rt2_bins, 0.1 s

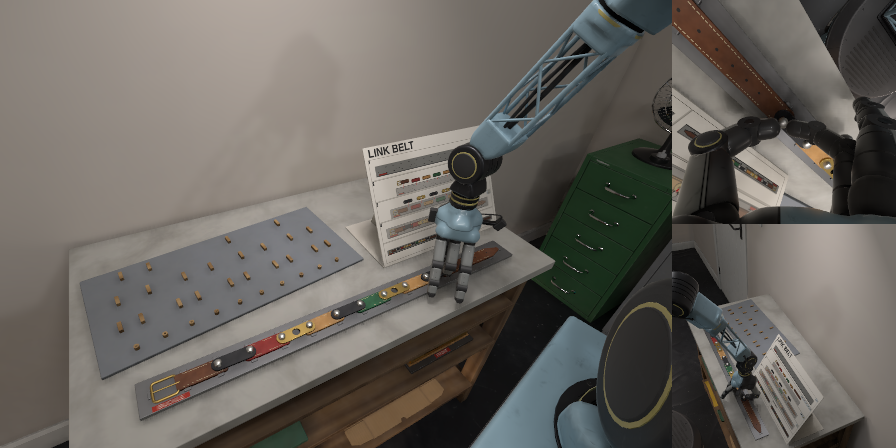R 452 -376 34, -4 3 -100, -57 82 5, 6, tips 0 -17 158, 30 98 175, 0 13 160, -30 95 176. Camera 161 298 633, 57 -57 -59, -67 -74 6

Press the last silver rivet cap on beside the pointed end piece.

0 128 128 127 128 128 128 255 128 128 128 128 128 128 128 128 128 128 128 128
